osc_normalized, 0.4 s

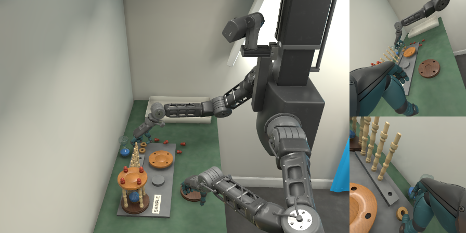R 640 -240 61, 0 0 -100, 92 39 0, 27, tips 15 17 107, 16 76 108, 6 44 74, -10 40 66. L 347 219 177, 0 -1 -100, -57 82 -1, 66, tips 15 -7 124, 21 -87 126, 4 -88 125, -12 -88 122. Base. Camera 373 1136 1184, 5 -83 -56, -100 -5 -1

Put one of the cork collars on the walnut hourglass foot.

[0.040, -0.053, -0.170, 0.012, -0.002, 0.012, 0.42, 0.005, -0.008, -0.007, -0.001, 0.011, 0.009, 0.002, 0.000, 0.007, 0.000, 0.000, 0.000, 0.000, 0.000, 0.000, 0.000, 0.000, 0.000, -0.38, 0.000, 0.000, 0.000, 0.000, 0.000, 0.000, 0.000, 0.000, 0.000, 0.000, 0.000, 0.000, 0.000, 0.000, 0.000]
